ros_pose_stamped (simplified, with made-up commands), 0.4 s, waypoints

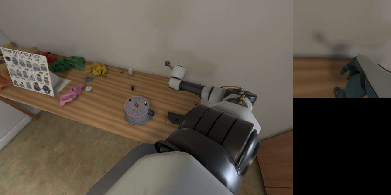R 341 -638 77, 23 0 -97, -5 -100 -1, 21, tips 15 22 124, 16 72 125, 6 44 74, -10 40 66, -22 39 59. Base. Head -43 53. Camera 44 -57 690, 44 -41 -80, -68 -73 0
pose: {position: {x: 0.3407, y: -0.6381, z: 0.0769}, orientation: {x: -0.993, y: 0.027, z: -0.116, w: 0.004}}
gripper: {position: 0.0206}
thumb: {thumb_x: 0.0148, thumb_y: 0.0222, thumb_z: 0.1239}
index: {index_x: 0.0155, index_y: 0.0720, index_z: 0.1253}
middle: {middle_x: 0.0060, middle_y: 0.0436, middle_z: 0.0742}
ring: {ring_x: -0.0100, ring_y: 0.0403, ring_z: 0.0661}
little: {little_x: -0.0216, little_y: 0.0387, little_z: 0.0593}
base: {forward: 0.0000, left: 0.0000, turn_left: 0.000}
head: {pan: -0.751, tilt: 0.918}

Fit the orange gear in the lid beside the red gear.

pose: {position: {x: 0.2639, y: -0.7749, z: 0.0509}, orientation: {x: -0.963, y: 0.243, z: -0.117, w: -0.030}}
gripper: {position: 0.0208}
thumb: {thumb_x: 0.0149, thumb_y: 0.0221, thumb_z: 0.1240}
index: {index_x: 0.0154, index_y: 0.0718, index_z: 0.1253}
middle: {middle_x: 0.0062, middle_y: 0.0435, middle_z: 0.0742}
ring: {ring_x: -0.0100, ring_y: 0.0399, ring_z: 0.0659}
little: {little_x: -0.0211, little_y: 0.0386, little_z: 0.0586}
base: {forward: 0.0000, left: -0.0001, turn_left: 0.000}
head: {pan: -0.749, tilt: 0.919}
